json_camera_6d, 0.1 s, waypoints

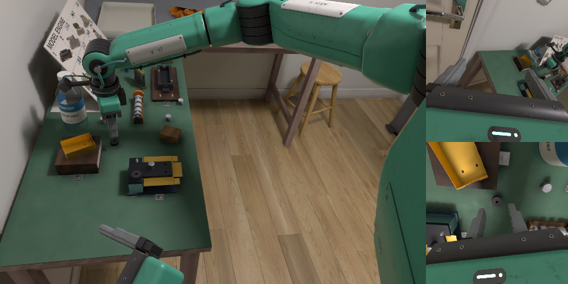R -278 -41 858, -10 72 69, -40 -66 64, 42. L -158 166 377, -80 -11 58, 41 -82 41, 110. Base. Camera 1379, 10 -72 -69
{"right": {"position": [-0.278, -0.041, 0.858], "rotation": [-0.911, 0.211, -0.354, -0.400, -0.660, 0.635], "gripper": 0.042}, "left": {"position": [-0.158, 0.166, 0.377], "rotation": [-0.429, -0.567, -0.703, 0.411, -0.816, 0.408], "gripper": 0.110}, "base": [0.000, 0.000, 0.000]}

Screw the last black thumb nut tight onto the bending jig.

{"right": {"position": [-0.278, -0.032, 0.865], "rotation": [-0.915, 0.201, -0.350, -0.389, -0.667, 0.635], "gripper": 0.042}, "left": {"position": [-0.158, 0.166, 0.377], "rotation": [-0.428, -0.567, -0.704, 0.411, -0.816, 0.407], "gripper": 0.110}, "base": [0.000, 0.000, 0.000]}
